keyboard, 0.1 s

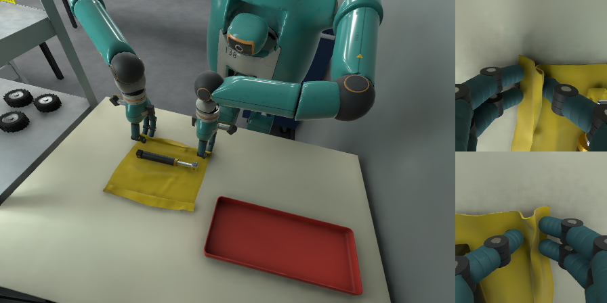R -204 535 479, 0 100 0, 23 0 97, 13, tips 0 -16 145, 12 15 146, -12 14 146. L -10 535 434, -1 100 -1, -24 -1 -97, 13, tips 0 16 145, 12 -14 146, -12 -14 147. Base. Camera 552, 9 77 63, 99 -11 0

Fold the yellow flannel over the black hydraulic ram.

R> x8 thumb 0 1 0 index 0 -1 0 middle 0 -1 0 L> s1 x9 thumb 0 -1 0 index 0 1 0 middle 0 1 0
